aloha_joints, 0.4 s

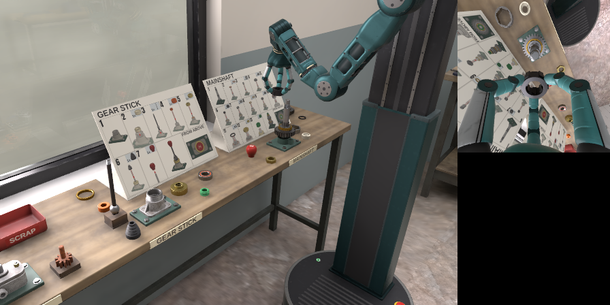R joints 89 24 108 -36 -106 -136, 25 -425 245, 0 0 -100, 87 48 0, 40, tips 0 -27 152, 25 15 152, -24 14 152. Torso joints 792. Base. Camera 1256 448 739, -66 -60 -46, -68 73 2
[1.549, 0.418, 1.877, -0.635, -1.856, -2.377, 0.27, 0.000, -0.027, 0.152, 0.025, 0.015, 0.152, -0.024, 0.014, 0.152, 0.792, 0.000, 0.000, 0.000]

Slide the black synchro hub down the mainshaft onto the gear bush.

[1.543, 0.418, 1.878, -0.640, -1.859, -2.376, 0.17, 0.000, -0.009, 0.145, 0.004, 0.002, 0.142, -0.003, 0.004, 0.142, 0.792, -0.014, 0.000, -0.002]
